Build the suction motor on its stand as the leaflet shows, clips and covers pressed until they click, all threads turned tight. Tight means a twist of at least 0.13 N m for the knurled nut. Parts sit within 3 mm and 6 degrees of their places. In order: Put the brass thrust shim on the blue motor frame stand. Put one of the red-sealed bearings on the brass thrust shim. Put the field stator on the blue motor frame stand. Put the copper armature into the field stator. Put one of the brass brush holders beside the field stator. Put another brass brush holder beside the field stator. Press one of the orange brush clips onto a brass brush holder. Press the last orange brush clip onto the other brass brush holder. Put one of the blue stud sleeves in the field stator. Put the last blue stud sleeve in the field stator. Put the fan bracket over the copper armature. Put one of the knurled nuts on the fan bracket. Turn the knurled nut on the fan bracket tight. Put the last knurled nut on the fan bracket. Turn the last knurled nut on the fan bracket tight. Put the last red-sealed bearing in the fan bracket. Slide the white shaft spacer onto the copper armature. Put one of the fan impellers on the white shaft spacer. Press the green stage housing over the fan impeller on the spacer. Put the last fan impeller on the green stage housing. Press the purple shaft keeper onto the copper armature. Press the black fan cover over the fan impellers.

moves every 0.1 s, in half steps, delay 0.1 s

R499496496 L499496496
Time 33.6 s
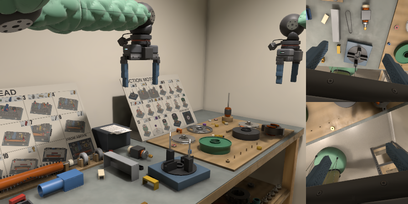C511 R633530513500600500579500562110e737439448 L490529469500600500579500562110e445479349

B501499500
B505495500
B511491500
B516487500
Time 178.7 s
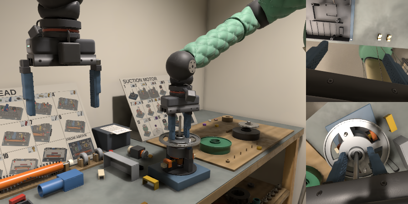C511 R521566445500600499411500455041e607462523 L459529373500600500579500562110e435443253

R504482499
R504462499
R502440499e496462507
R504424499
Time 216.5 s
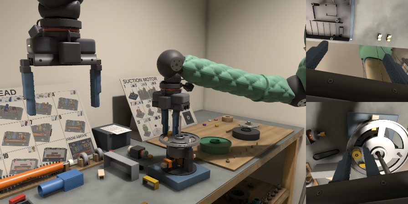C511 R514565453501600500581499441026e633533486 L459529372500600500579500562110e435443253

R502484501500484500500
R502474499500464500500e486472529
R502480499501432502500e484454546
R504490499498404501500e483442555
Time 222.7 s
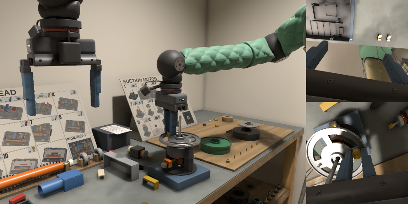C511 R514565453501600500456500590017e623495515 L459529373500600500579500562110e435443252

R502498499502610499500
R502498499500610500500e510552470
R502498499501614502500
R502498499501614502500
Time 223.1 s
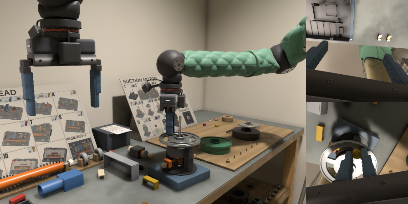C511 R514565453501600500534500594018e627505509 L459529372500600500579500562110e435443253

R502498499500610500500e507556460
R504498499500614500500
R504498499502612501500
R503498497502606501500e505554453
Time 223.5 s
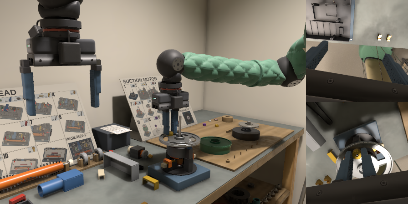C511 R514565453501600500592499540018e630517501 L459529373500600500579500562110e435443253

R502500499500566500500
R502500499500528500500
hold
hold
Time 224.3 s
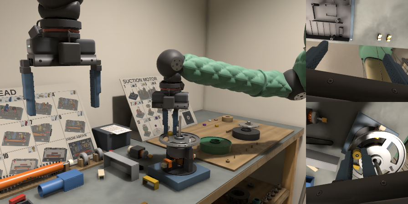C511 R514565453501600500596499472018e633528491 L459529373500600500579500562110e435443253

R501500498500550500500
hold
hold
hold
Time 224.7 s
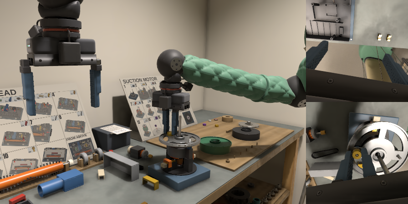C511 R514565453501600500584499446018e633534486 L459529373500600500579500562110e435443253

R502500499500500500510
R502500499500500500508
hold
hold
hold
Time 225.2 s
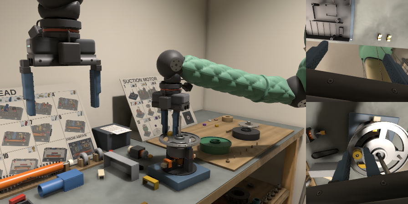C511 R514565453501600500584499446026e633534486 L459529373500600500579500562110e435443253

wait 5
R504496499
hold
hold
hold
R504480501
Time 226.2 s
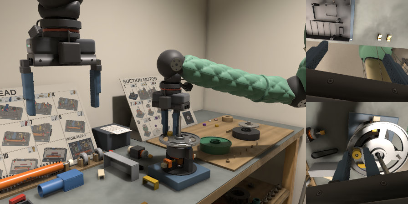C511 R514565453501600500584499446026e633534486 L459529373500600500579500562110e435443253

R507466508501498502500
R519470530501482502500
R535486555500464500500
R545498575500452500500e546446557
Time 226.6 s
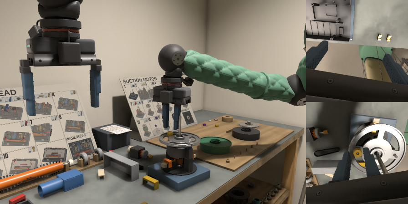C511 R516560455500600500586500450026e635532488 L459529372500600500579500562110e435443253

R549506584500446500500
R550512587500444500500
R550512587500444500500
R550512585500446500500
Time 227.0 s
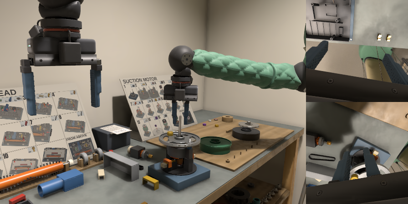C511 R525562473500600501599500486026e648520500 L459529373500600500579500562110e435443253

R553510589500444500500
R552512587498444501500e549446534
R553512589498444501503e549446532
R550512587500444500500e543452525
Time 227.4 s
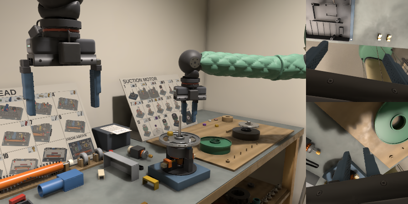C511 R535565491500600500597500526026e660510507 L459529372500600500579500562110e435443252

R550512585500444500500e539456520
R550512587500444500500
R550512587500444500500
R550510587501444502500
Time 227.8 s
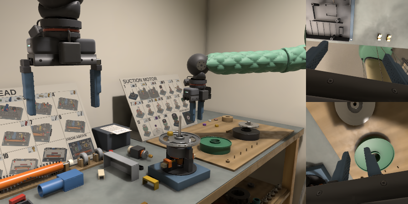C511 R545568510500600500578500562029e671499512 L459529373500600500579500562110e435443252

R552510585501446502500
R553512589500444500500
R550512585500444500500
R550512585502444499500e514470511
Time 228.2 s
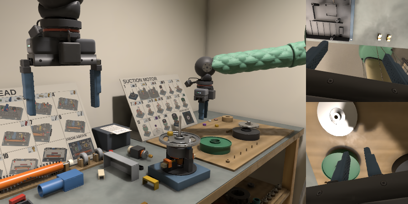C511 R555571528500600500547500588029e679492514 L459529373500600500579500562110e435442252

R552512587502444499500e512472511
R550510587500444500500e509478508
R550512585500444500500e504482507
R553512589500444500500
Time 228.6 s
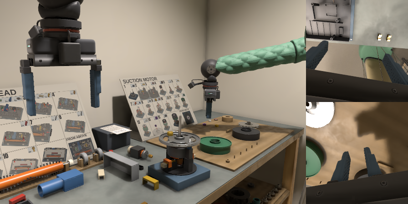C511 R565574547500600500508500600029e684486516 L459529373500600500579500562110e435443252

R550512587501444502500
R552512587501444502500
R550512585502444499503
R546510578502448499500
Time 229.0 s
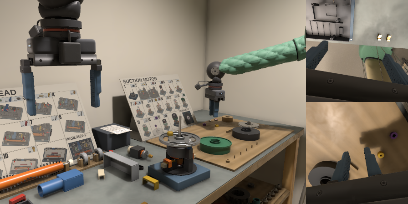C511 R575577565500600499468501595029e686482517 L459529373500600500579500562110e435443252

R541510569502454499500
R531516549502468499500
R515520523500484500500
R506514505
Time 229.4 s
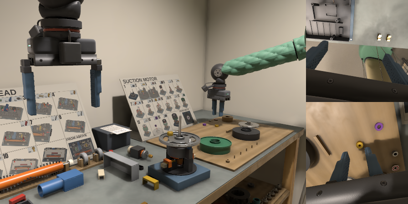C511 R583580580500600500439500580032e685481517 L459529373500600500579500562110e435443252

hold
R499498498
hold
R499500498
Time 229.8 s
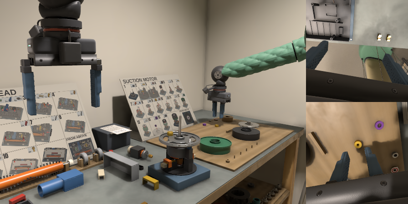C511 R584583581500600499438501578032e684482517 L459529373500600500579500562110e435443252

R500512500
R498526501e471514502
R498540501e469518501
R500542500
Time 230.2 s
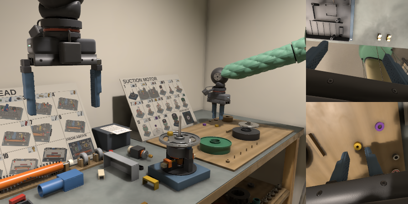C511 R583586581500600499438501578032e683483517 L459529373500600500579500562110e435443252

R502536499
R502522499
R501512498
hold
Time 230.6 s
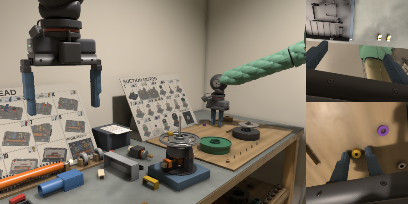C511 R583593581500600499438501578032e680486517 L459529373500600500579500562110e435443252

hold
R502496499501498502468
hold
hold
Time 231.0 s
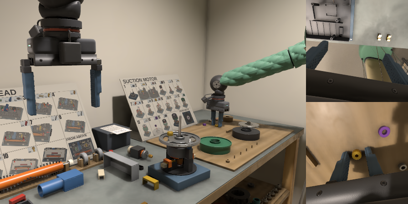C511 R583594581500600500437500578032e679487517 L459529373500600500579500562110e435443252

hold
hold
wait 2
R501482498
R501464496
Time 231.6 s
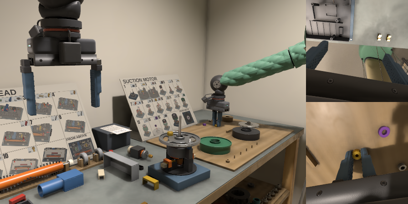C511 R583594581500600500437500578017e680487516 L459529373500600500579500562110e435443252

R497446484500494500500
R490442465500484500500
R479452442500470500500
R471464421500458500500
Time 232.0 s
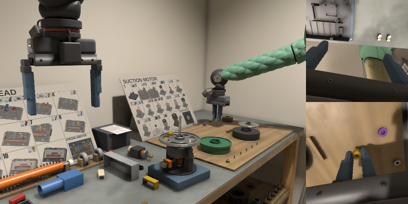C511 R582585578500600500433500574017e684483517 L459529373500600500579500562110e435443252

R466472410499454498500e497494503
R465474408500452500500e493492506
R464476406498452501500e489494505
R466476406498452501500
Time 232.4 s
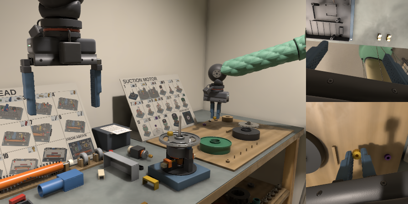C511 R575579561500600501413500550017e686480517 L459529373500600500579500562110e435443252

R467476409498454501500
R464476406500452500500
R466474410500454500500
R467476409500454500500
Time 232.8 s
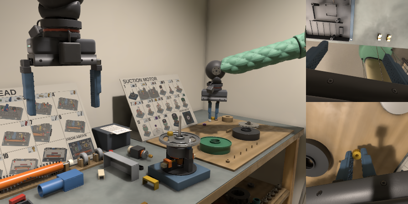C511 R568574541500600500401500517017e686479518 L459529373500600500579500562110e435442252

R467476409498452501500
R467476409498452501500e465502510
R466476406500452500500e460502512
R467476408500454500500
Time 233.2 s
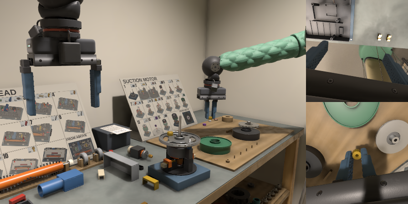C511 R560569522500600500402500483017e682479519 L459529373500600500579500562110e435442252

R466474410500454500500
R467476409498454501500
R467476408498452501500
R467476409500452500500
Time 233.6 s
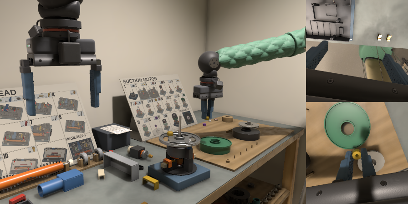C511 R553565503500600500413500450017e675480521 L459529373500600500579500562110e435443252

R467474409500454500500
R467476409500454500500
R467476409500454500500
R467476408500452500500e423502508
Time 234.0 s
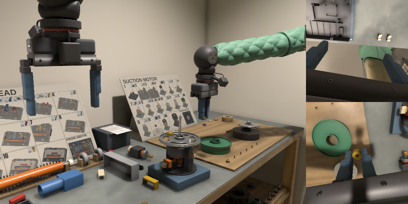C511 R546560484500600500435500424017e664482522 L459529373500600500579500562110e435443252

R469476409498452499500
R467474408498452501500
R467474409500454500500
R467476409500454500500
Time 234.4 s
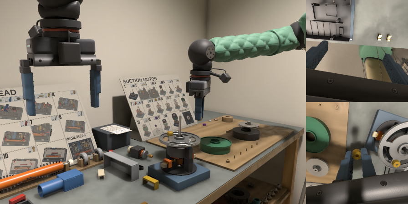C511 R538555464500600500465500406017e649482523 L459529373500600500579500562110e435443252

R467476409500454500500
R469476413500454500500
R473478420498458501500
R479484433498464501500
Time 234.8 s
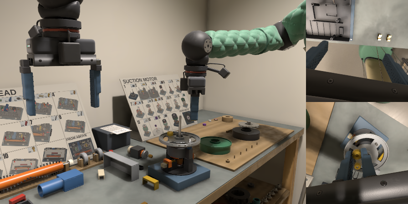C511 R531551446500600501498501400017e630483522 L459529373500600500579500562110e435443252

R489500462500480500500
R496516480500492500500
R503524495
R504524499
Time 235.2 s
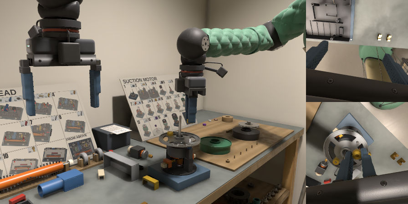C511 R527551436500600500515500401017e621484520 L459529372500600500579500562110e435443253

R502516501
hold
hold
hold
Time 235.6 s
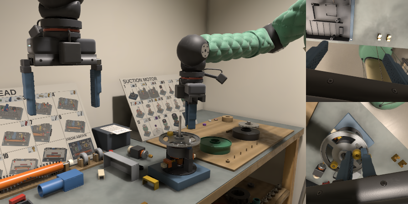C511 R527555436500600500515500401017e621485519 L459529373500600500579500562110e435443253

R504508499
R504520499
R504528499
R504526499
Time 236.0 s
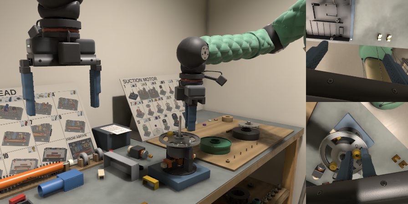C511 R527557436500600500515500401017e621486519 L459529372500600500579500562110e435443253

R504520499
R502514499
R502510499
R504508501
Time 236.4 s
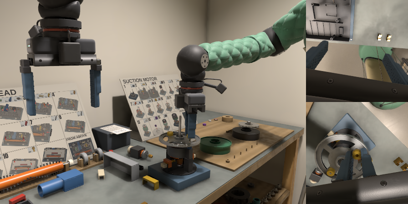C511 R527562436500600500515500401017e622489518 L459529373500600500579500562110e435443253

R504508501
R502512499
hold
R502500499
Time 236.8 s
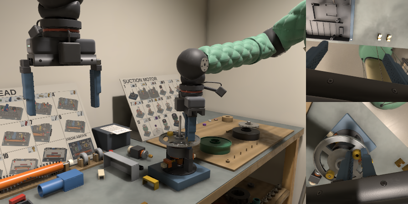C511 R527564436500600500515500401017e622490517 L459529373500600500579500562110e435443253

hold
hold
R502500499502542499500
R502500499502586499500
R502500499501606502500
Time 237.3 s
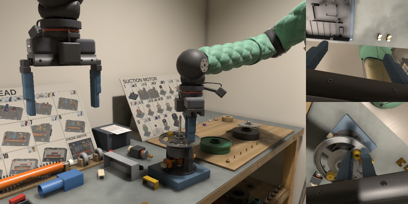C511 R528564436501600500504500400017e622491517 L459529373500600500579500562110e435443253

R502500499501610502500
R502500499501608502500
R502500499501606502500
R502500499501610502500
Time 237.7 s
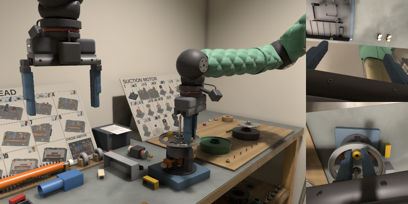C511 R528564436501600500434501425017e628503511 L459529372500600500579500562110e435443253

R502500499501610502500e522568454
R502500499500608500500
R502500499500608500500
R501500498501610502500
